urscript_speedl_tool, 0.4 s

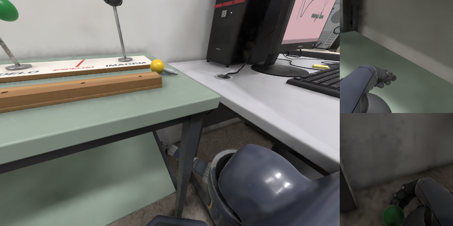R -32 823 577, -43 90 7, 35 10 93, 34, tips 15 23 124, 24 72 125, 6 71 125, -10 43 56, -22 42 51. L -542 375 -21, 26 61 75, 94 1 -33, 96, tips 15 12 123, 21 -106 124, 4 -106 125, -13 -107 122, -28 -104 102. Base. Head -39 35. Camera 886, 0 58 81, 100 0 0

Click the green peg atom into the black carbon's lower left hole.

speedl(in_tool([0.000, -0.026, -0.022, 0.06, 0.29, 0.53]), a=5) # right
rq_move(204) # right
set_thumb([0.000, 0.000, 0.000]) # right
set_index([0.000, 0.000, 0.000]) # right
set_middle([0.000, 0.000, 0.000]) # right
set_ring([0.000, 0.000, 0.000]) # right
set_little([0.000, 0.000, 0.000]) # right
speedl(in_tool([0.000, 0.000, 0.000, 0.00, 0.00, 0.00]), a=5) # left
rq_move(0) # left
set_thumb([0.000, 0.000, 0.000]) # left
set_index([0.000, 0.000, 0.000]) # left
set_middle([0.000, 0.000, 0.000]) # left
set_ring([0.000, 0.000, 0.000]) # left
set_little([0.000, 0.000, 0.000]) # left
set_base([0.000, 0.000, 0.000])
set_head([0.00, 0.00])
